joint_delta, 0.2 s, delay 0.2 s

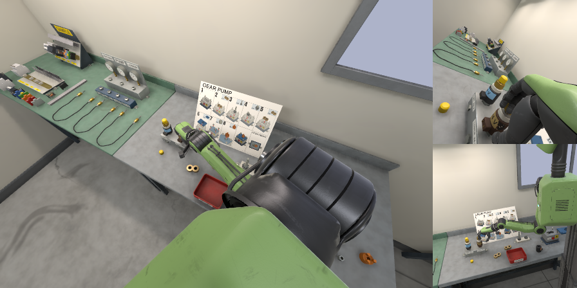R joints -1 11 106 -48 13, 538 -226 1022, 34 -4 -94, 93 -11 35, 42, tips 15 17 124, 24 76 126, 7 72 123, -10 40 66. Torso joints 917. Head -43 58. Camera 100 -45 1658, 39 -37 -84, -68 -73 0

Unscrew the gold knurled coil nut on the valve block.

R507551481499560501t500500500i500500500m499504501r500500500 E500500
